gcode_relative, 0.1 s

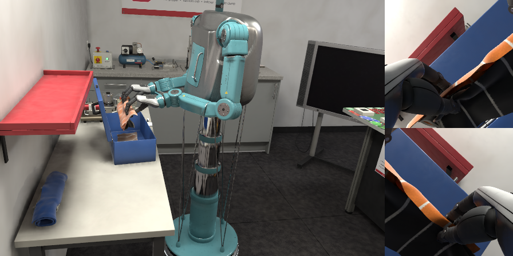R 435 -102 233, 64 4 -76, 76 6 65, 2, tips 15 44 125, 21 61 126, 4 60 126. L 431 75 232, 64 -2 -76, -76 3 -64, 5, tips 15 -45 125, 22 -65 125, 5 -64 126. Base. Camera 580 1554 768, -27 -89 -37, -96 27 6

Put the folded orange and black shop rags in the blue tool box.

T1 G91 G1 X0.0 Y0.0 Z0.0 A0.0 B0.0 C0.0 S0.0
T2 G91 G1 X0.0 Y0.0 Z0.0 A0.0 B0.0 C0.0 S0.0
M100 (base) -0.1 -3.1 0.0
